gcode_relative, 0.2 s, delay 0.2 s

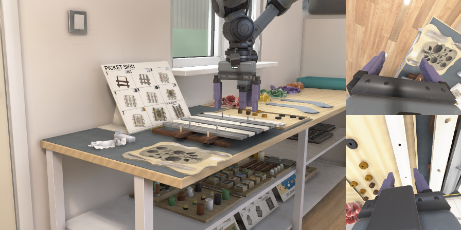R 285 -363 79, 0 0 -100, 41 91 0, 54. L 278 305 182, 0 0 -100, 98 -18 0, 94. Base. Camera 195 1368 354, 24 -95 -19, -97 -24 0

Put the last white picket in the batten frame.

T1 G91 G1 X-0.4 Y0.5 Z-0.8
